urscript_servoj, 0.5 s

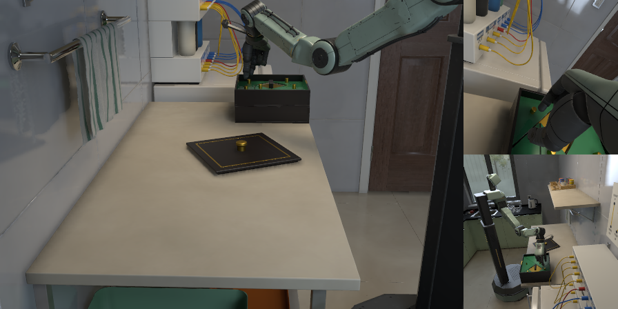R joints 78 52 60 -29 -84 60, 156 -790 941, 10 -16 -98, -76 -65 3, 22, tips 19 27 149, 20 85 150, 8 51 84, -13 50 74. Torso joints 572. Base. Camera 1129 875 1332, -45 -83 -34, -88 48 0
servoj([1.3692, 0.9055, 1.0547, -0.4994, -1.4661, 1.0534])
rq_move(207)
set_thumb([0.019, 0.027, 0.149])
set_index([0.020, 0.085, 0.150])
set_middle([0.008, 0.051, 0.084])
set_ring([-0.013, 0.050, 0.074])
set_torso([0.572])
set_base([0.000, 0.000, 0.0000])

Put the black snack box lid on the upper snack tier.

servoj([1.2974, 0.6712, 1.5333, -0.3764, -1.6231, 0.7121])
rq_move(196)
set_thumb([0.019, 0.025, 0.149])
set_index([0.019, 0.088, 0.150])
set_middle([0.008, 0.052, 0.089])
set_ring([-0.013, 0.048, 0.080])
set_base([0.000, 0.000, 0.0003])
